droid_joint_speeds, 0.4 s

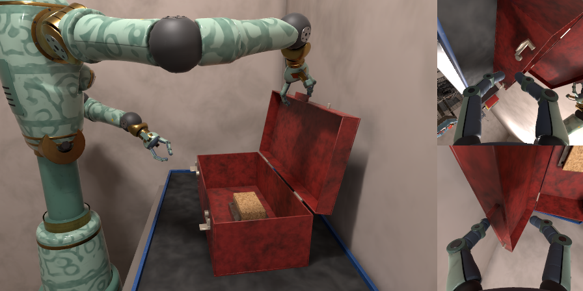R joints 32 83 -23 77 -83 68 22, 399 -482 327, 52 15 -84, -73 58 -35, 44, tips 0 -28 96, 0 27 97. L joints 37 26 -84 104 -139 25 33, 275 -122 130, 17 -84 -51, 64 -30 71, 10, tips 0 10 97, 0 -11 97. Torso joints 662. Camera -248 -822 431, 70 65 -30, 68 -73 0

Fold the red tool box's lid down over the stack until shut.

[-0.43, 0.86, -0.48, 0.74, 0.71, -1.03, 0.07, 0.47, 0.000, 0.000, 0.000, 0.000, 0.000, 0.000, -0.33, -0.17, 0.09, -0.44, -0.09, -0.53, -0.07, 1.00, 0.000, -0.026, -0.014, 0.000, 0.037, -0.020, 0.000]
